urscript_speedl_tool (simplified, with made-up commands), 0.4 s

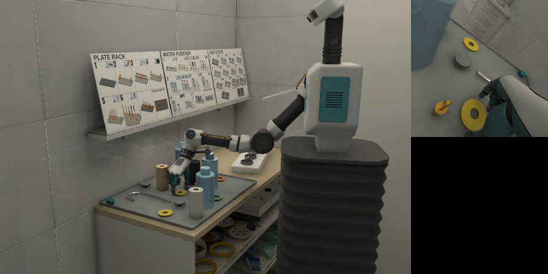R -110 630 1620, 0 100 0, -62 -1 -78, 44, tips 15 6 124, 15 87 125, 6 43 74, -10 40 66, -21 39 59. Base. Camera 654, 0 24 97, 100 0 0

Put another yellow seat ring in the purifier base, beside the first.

speedl(in_tool([0.001, 0.000, 0.018, 0.00, 0.00, 0.00]), a=5)
rq_move(136)
set_thumb([0.000, 0.000, 0.000])
set_index([0.000, 0.000, 0.000])
set_middle([0.000, 0.000, 0.000])
set_ring([0.000, 0.000, 0.000])
set_little([0.000, 0.000, 0.000])
set_base([0.000, 0.000, 0.000])
